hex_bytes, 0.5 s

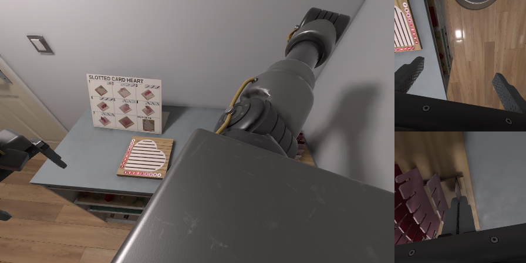R 278 674 456, 0 100 0, -9 0 -100, 1. L -344 337 140, 0 100 0, -41 0 -91, 110. Base. Head -66 49. Camera 731, 0 75 66, 100 0 0

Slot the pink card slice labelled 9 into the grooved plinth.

7DC8024AD800800800FF6800800800800800800000800800800800800
